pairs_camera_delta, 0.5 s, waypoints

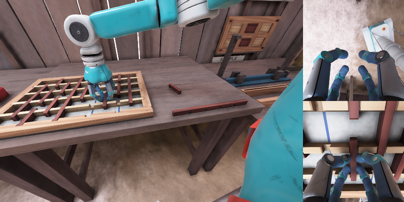R -174 -15 422, 1 80 61, 83 33 -45, 16, tips 0 -14 122, 15 0 123, 0 15 123, -15 0 123. L -434 81 -20, 1 79 61, 39 -56 73, 31, tips 0 22 123, 22 0 123, 0 -22 123, -22 0 123. Base. Head -43 38. Camera 278, 0 -79 -61

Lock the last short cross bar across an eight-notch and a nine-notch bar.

R: position x=+1 y=+1 z=+2 rotation rx=+0.0 ry=+0.1 rz=+0.0 grip=+8 thumb thumb_x=+0 thumb_y=-3 thumb_z=+0 index index_x=+4 index_y=+0 index_z=+0 middle middle_x=+0 middle_y=+4 middle_z=+0 ring ring_x=-4 ring_y=+0 ring_z=+0 | L: position x=+0 y=+0 z=+0 rotation rx=-0.1 ry=+0.4 rz=+0.4 grip=+1 thumb thumb_x=+0 thumb_y=+1 thumb_z=-1 index index_x=+0 index_y=+0 index_z=+0 middle middle_x=+0 middle_y=+0 middle_z=+0 ring ring_x=+0 ring_y=+0 ring_z=+0 | base forward=+1 left=+0 turn_left=+0.0
